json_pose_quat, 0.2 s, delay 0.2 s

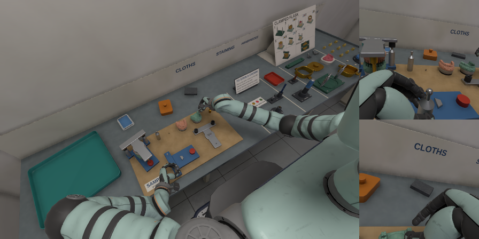R 550 -114 105, 25 40 -88, 86 -52 0, 5, tips 13 27 104, 13 52 105, 6 37 62. L 335 161 80, 13 -79 -61, -99 -17 1, 16, tips 13 -25 104, 20 -53 105, 6 -54 105. Base. Camera 63 234 827, 54 -25 -80, -50 -86 -8
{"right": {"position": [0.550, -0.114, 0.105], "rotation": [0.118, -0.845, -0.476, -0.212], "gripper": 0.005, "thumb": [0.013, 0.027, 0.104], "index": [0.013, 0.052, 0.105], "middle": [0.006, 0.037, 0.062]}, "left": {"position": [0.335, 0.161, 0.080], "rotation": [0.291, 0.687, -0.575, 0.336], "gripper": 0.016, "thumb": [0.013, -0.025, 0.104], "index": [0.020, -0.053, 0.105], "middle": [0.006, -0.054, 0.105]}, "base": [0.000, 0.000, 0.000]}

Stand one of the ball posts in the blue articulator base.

{"right": {"thumb": [0.012, 0.027, 0.104], "index": [0.013, 0.052, 0.106]}, "left": {"position": [0.335, 0.160, 0.072], "rotation": [0.291, 0.688, -0.575, 0.335], "gripper": 0.001, "thumb": [0.013, -0.029, 0.103], "index": [0.020, -0.051, 0.104], "middle": [0.006, -0.053, 0.104]}}
